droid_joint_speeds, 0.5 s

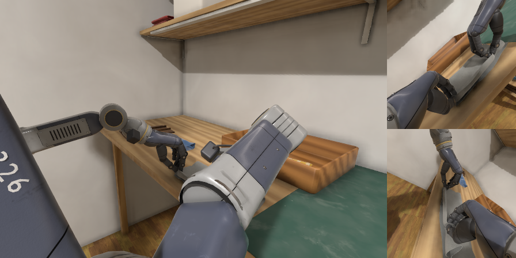R joints 32 36 -51 74 66 -73 -60, 517 -70 790, 4 14 -99, 27 95 14, 0, tips 16 42 121, 20 57 124, 4 57 124, -13 55 122, -28 56 109. L joints 25 -2 -36 104 2 -49 -4, 495 102 790, 27 -7 -96, -93 22 -28, 0, tips 16 -41 122, 21 -54 124, 4 -54 124, -13 -51 122, -27 -53 109. Torso joints 553. Base. Camera 198 -392 1070, 56 78 -27, 81 -58 1

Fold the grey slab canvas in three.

[0.12, -0.16, -0.04, 0.22, -0.16, 0.00, 0.14, 0.99, 0.000, 0.000, 0.000, 0.000, 0.000, 0.000, 0.000, 0.000, 0.000, 0.000, 0.000, 0.000, 0.000, 0.000, 0.000, 0.00, -0.10, 0.02, 0.07, 0.01, 0.01, -0.08, 1.00, 0.000, 0.000, 0.000, 0.000, 0.000, 0.000, 0.000, 0.000, 0.000, 0.000, 0.000, 0.000, 0.000, 0.000, 0.000, 0.000, 0.000, 0.000, 0.000]
